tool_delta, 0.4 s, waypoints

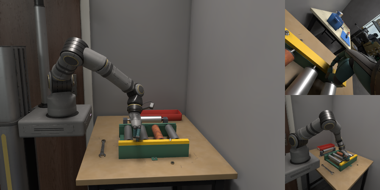R -18 386 904, 0 100 0, -1 0 -100, 3, tips 15 27 91, 15 48 92, 5 38 52. Base. Camera 465, 0 21 98, 100 -1 0

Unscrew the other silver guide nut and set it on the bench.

R500500501500500379497t501517491i504483488m500500500 B500500500
